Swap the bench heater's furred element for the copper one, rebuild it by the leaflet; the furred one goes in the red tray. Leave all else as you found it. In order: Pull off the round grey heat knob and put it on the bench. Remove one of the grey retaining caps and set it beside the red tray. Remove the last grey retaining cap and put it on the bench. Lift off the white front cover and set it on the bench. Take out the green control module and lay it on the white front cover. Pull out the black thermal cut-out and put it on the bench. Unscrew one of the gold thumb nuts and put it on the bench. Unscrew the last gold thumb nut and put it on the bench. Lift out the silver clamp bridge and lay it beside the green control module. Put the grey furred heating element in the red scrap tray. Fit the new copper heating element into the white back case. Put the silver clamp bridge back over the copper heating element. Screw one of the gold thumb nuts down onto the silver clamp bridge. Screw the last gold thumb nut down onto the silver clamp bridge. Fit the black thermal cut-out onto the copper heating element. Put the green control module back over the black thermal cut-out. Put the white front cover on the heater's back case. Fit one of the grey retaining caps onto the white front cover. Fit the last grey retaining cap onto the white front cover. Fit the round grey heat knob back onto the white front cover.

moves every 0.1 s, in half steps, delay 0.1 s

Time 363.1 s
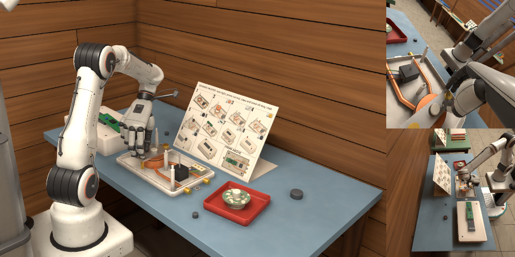C524 R455674594501600500468500405035t521539677i534594678m509594678r486557594l470555585e429573535

R500484497500442500500
R500488497500426500500
R501488496500420500500
R500488497500422500500
R501488498500430500500
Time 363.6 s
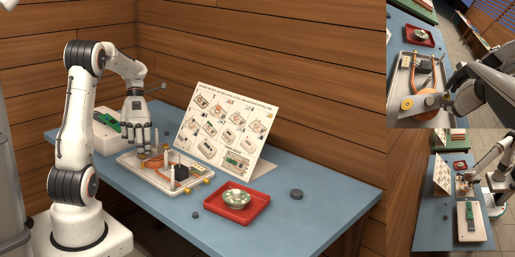C524 R455670594500600500528501404035t521539677i534594678m509594678r486557594l470555585e422569528

R501484498500450500500
R501474498
R500462497
R501450498500500500500
R501456498
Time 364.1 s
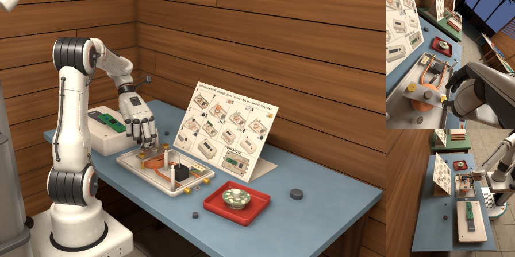C524 R455663594499600500554501416035t521539677i534594678m509594678r486557594l470555585e419566521

R502480497
hold
hold
hold
Rt500498500i499503501m500499499
